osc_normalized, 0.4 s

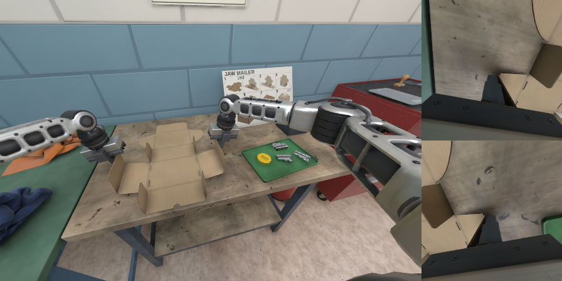R 549 -158 29, 0 16 -99, 1 -99 -16, 0. L 546 232 29, 0 -16 -99, 1 -99 16, 0. Base. Head -13 39. Camera 123 -20 446, 75 -18 -63, -23 -97 0

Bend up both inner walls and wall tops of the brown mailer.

[0.002, 0.137, 0.208, 0.175, 0.001, 0.009, 1.00, 0.006, -0.141, 0.200, -0.174, -0.001, -0.010, 1.00, 0.000, 0.000, 0.000, 0.000, 0.000]
